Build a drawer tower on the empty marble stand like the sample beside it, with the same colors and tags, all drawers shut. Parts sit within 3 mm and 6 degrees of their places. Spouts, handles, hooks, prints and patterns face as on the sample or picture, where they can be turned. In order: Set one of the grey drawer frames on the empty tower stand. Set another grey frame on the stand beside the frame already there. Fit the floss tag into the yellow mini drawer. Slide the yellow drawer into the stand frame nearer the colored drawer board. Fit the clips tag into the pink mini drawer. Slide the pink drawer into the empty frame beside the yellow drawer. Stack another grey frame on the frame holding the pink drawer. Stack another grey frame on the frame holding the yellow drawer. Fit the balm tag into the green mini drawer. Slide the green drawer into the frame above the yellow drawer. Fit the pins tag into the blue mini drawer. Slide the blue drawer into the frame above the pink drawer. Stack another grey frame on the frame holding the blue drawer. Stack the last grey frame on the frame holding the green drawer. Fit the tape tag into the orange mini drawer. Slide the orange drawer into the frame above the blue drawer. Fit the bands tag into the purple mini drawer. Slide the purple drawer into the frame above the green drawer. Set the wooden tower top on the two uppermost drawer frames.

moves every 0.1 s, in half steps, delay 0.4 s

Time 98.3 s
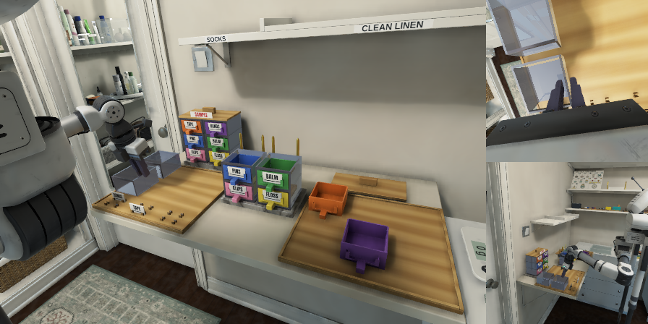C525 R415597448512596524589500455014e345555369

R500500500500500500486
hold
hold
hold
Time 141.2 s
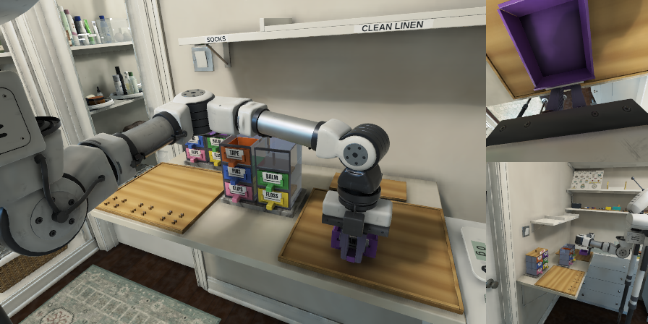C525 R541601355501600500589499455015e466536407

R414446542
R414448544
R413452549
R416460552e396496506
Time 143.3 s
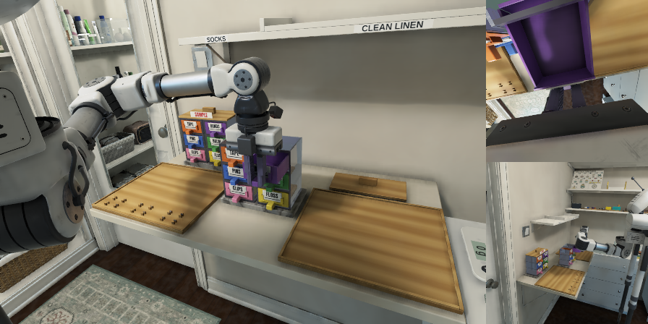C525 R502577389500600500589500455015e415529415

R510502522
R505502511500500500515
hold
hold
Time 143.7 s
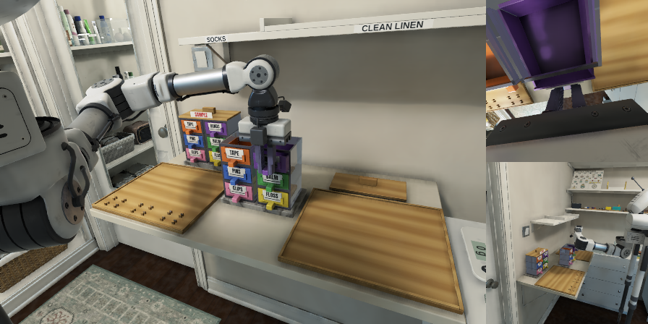C525 R509577402500600501589500455015e419530416

hold
hold
hold
hold
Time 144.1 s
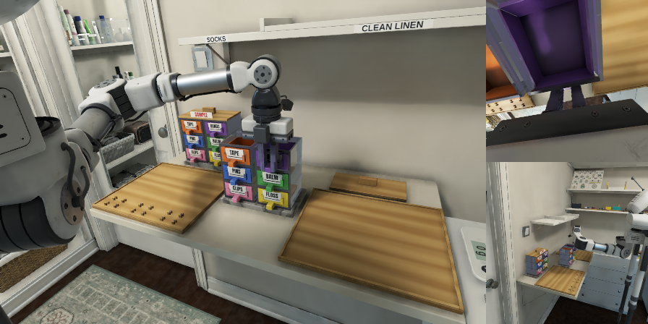C525 R510578404500600501589500455015e420530416

hold
R498488492
R496476484500500500534
R502472477502500500500
R516476473504500499500
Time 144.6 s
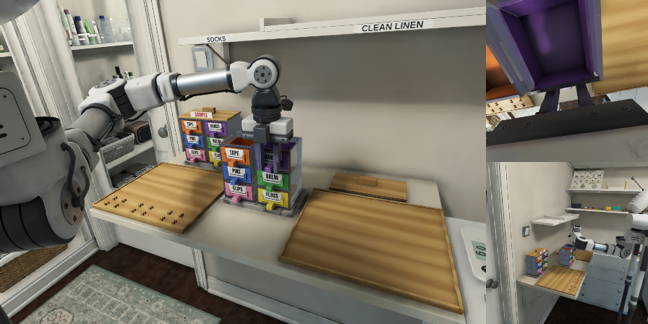C525 R510578404500600501589500455030e420530416

R545480464507500496500
R572484457509500496500
R592494462511500495500
R601504475513500493500
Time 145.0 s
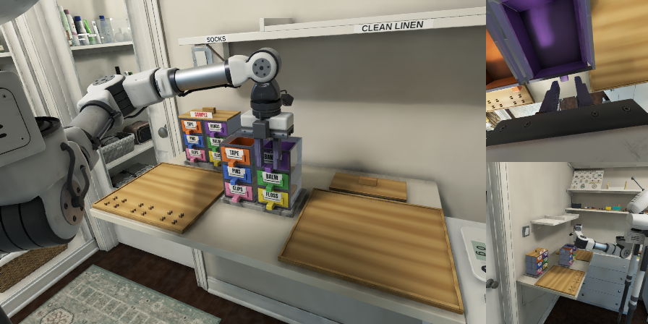C525 R511573400501600502589500455043e421527415

R606518494513500493500
R606528512513500493500
R603536534513500493500
R595540550513500493500
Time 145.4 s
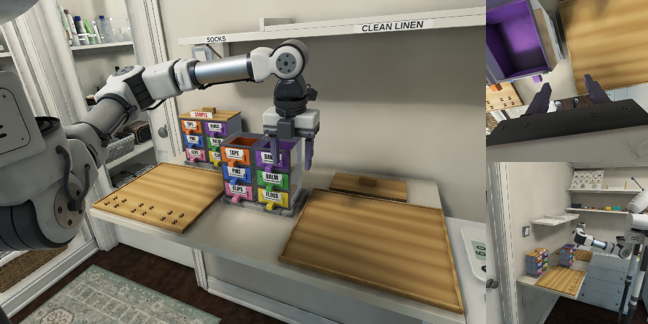C525 R525571393504600508589501455064e433524414

R586544563515500492500
R580544571515500492500
R579546577515500492500
R578546579513500493500
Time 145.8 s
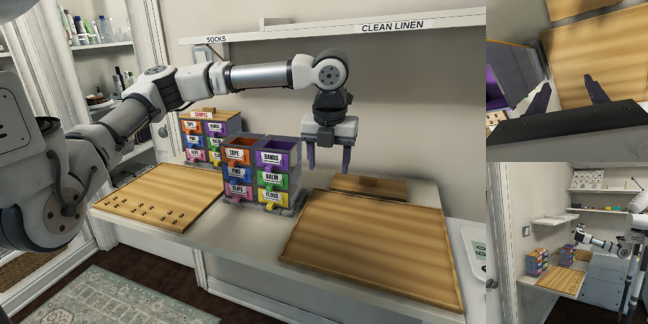C525 R549578398509598518589500455064e455526410

R577546577513500493500
R575544578514500490500
R574544574515502492500
R569542569513502493500
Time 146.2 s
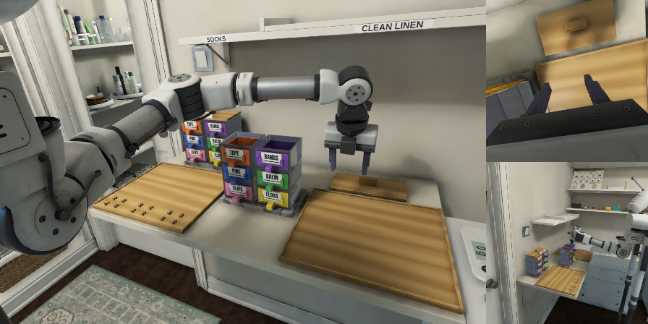C525 R565587412513596527589500455064e467531405

R555534554511500493500
R537522540
R518512522505500497500
hold
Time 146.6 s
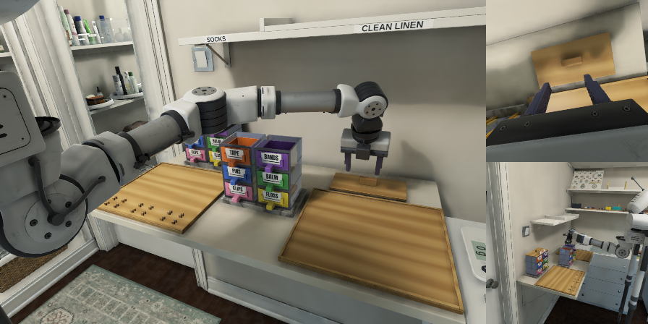C525 R579594425517593534589500455064e476536401

hold
hold
R500500502
hold
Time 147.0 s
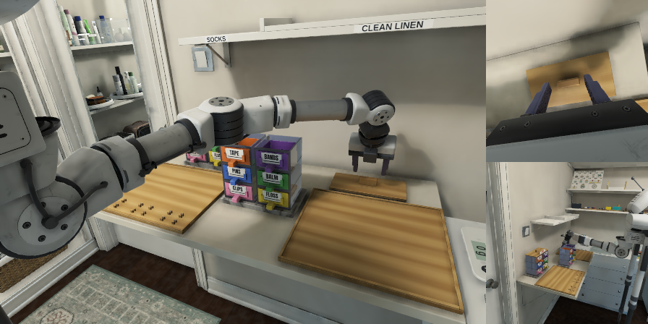C525 R586598432520590538589499455064e484541395

R500506500
R500518500
R500530502
R502536501
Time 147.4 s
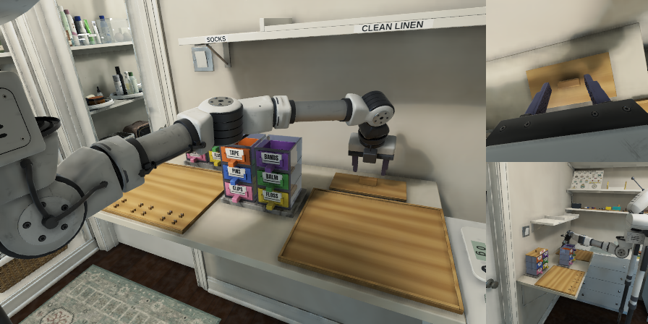C525 R586598432520590538589499455064e484541395

R502534500
R502526500
R500516500
hold
